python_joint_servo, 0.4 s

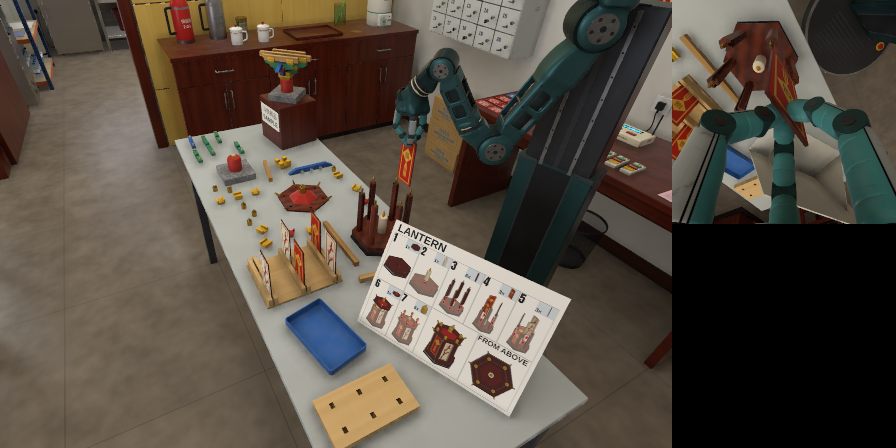R joints 51 18 129 -17 -111 -168, 283 -307 353, -4 1 -100, -25 97 2, 0, tips 0 -7 150, 10 6 152, -5 3 151. Torso joints 842. Base. Camera 1173 331 896, -54 -57 -62, -74 68 2
arm.servo_j([0.894, 0.317, 2.260, -0.305, -1.935, -2.938])
arm.gripper.move(0.000)
arm.move_thumb(0.000, -0.007, 0.150)
arm.move_index(0.010, 0.006, 0.152)
arm.move_middle(-0.005, 0.003, 0.151)
torso.move(0.842)
base.move(0.000, 0.000, 0.000)

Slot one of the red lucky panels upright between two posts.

arm.servo_j([0.893, 0.297, 2.249, -0.307, -1.907, -2.923])
arm.gripper.move(0.015)
arm.move_thumb(0.000, 0.009, 0.140)
arm.move_index(-0.016, -0.009, 0.133)
arm.move_middle(0.018, -0.011, 0.132)
